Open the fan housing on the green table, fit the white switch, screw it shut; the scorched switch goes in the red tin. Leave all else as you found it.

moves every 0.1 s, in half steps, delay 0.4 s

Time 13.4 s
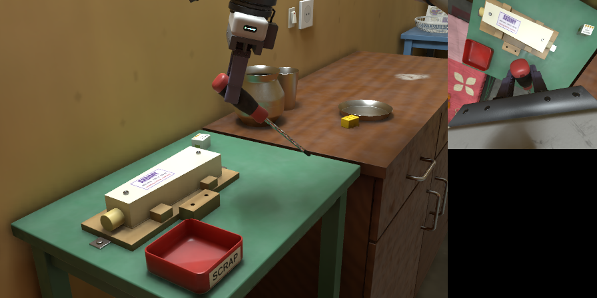C522 R501552434471596502502498600032e586508490

R533476446528558546500e402400415
R529496441530552540500e380398387
R525526447526542533500e366448391
R516554467515526521500e390492416
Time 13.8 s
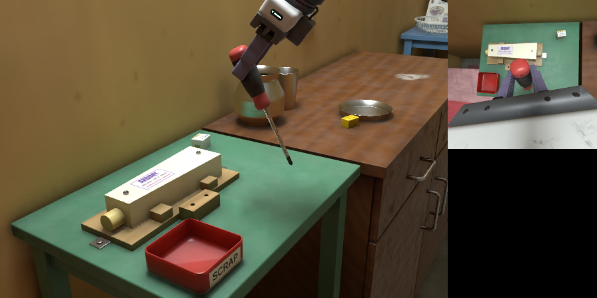C522 R507541432440574531545499590032e587504489

R507570484507512510500e426512452
R504558498
R502532500
R500508500498500498500
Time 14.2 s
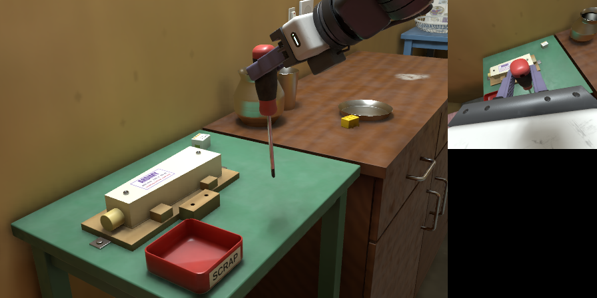C522 R512543421439549563572499570032e563491468

hold
hold
R500502500
R500506500
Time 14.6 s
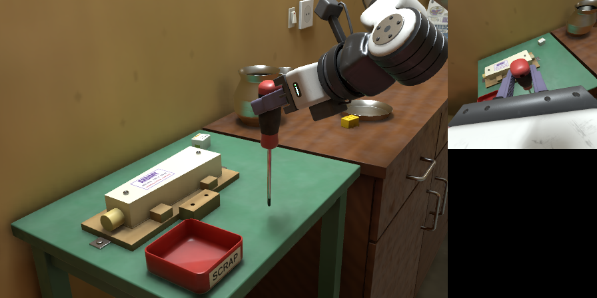C522 R513552420440546565574500568032e558493465

R500510500
R502512500
R502514500
R500512500
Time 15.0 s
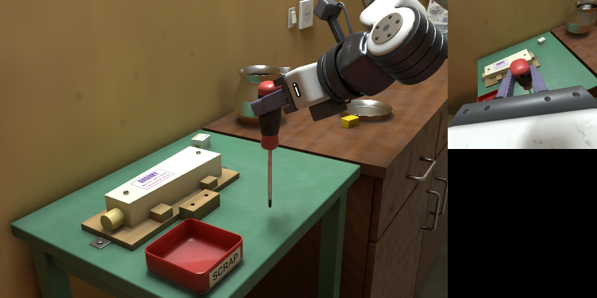C522 R513552420440547565574500568032e558494466

R500512500
R500512500
R500512500
R500500500
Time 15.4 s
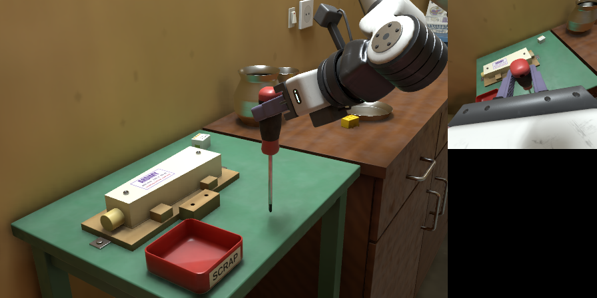C522 R513555420440547565574500568032e557494465

hold
hold
hold
hold
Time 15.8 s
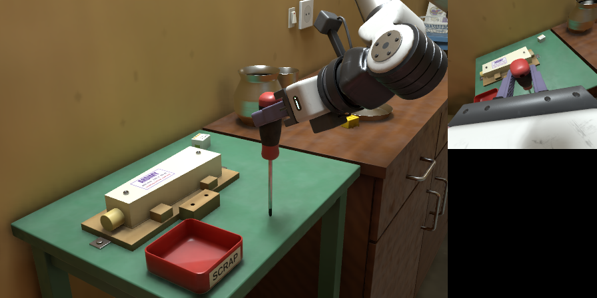C522 R513556420440546565574500568032e555495464

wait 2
R500508500
R500516500
R500520500496500498500
R498518500492500492500
R498518500483500483500
